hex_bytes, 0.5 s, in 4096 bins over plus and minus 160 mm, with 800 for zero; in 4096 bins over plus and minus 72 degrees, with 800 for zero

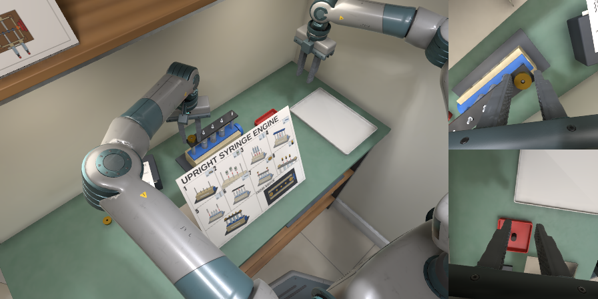R 287 757 830, 0 100 0, 64 0 -77, 38. L -108 804 588, 0 100 0, -99 0 -16, 35. Base. Camera 977, 0 83 56, 100 0 0

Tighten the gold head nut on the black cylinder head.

800800800800800800B337FA8018008007FD17AB92800800800
